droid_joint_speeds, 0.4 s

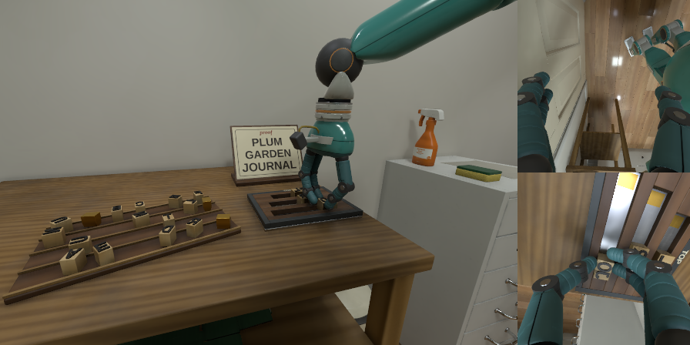R joints 55 111 -57 123 94 -61 45, 356 -436 37, 4 -1 -100, 97 -23 4, 15, tips 0 -17 145, 12 12 145, -12 17 147. L joints -42 95 105 140 -47 108 -64, 194 339 275, 1 0 -100, -50 -87 -1, 126, tips 0 75 145, 12 -74 147, -12 -74 147. Torso joints 436. Base. Head -46 16. Camera 169 -67 200, 67 -69 -27, -72 -70 0

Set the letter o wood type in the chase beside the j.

[0.07, 0.05, 0.07, 0.03, 0.11, -0.10, -0.06, 0.81, 0.000, -0.011, 0.001, 0.000, 0.017, 0.000, 0.000, 0.014, 0.001, 0.00, 0.00, 0.00, 0.00, 0.00, 0.00, 0.00, 0.00, 0.000, 0.000, 0.000, 0.000, 0.000, 0.000, 0.000, 0.000, 0.000, 0.000, 0.000, 0.000, 0.000, 0.00, 0.00]
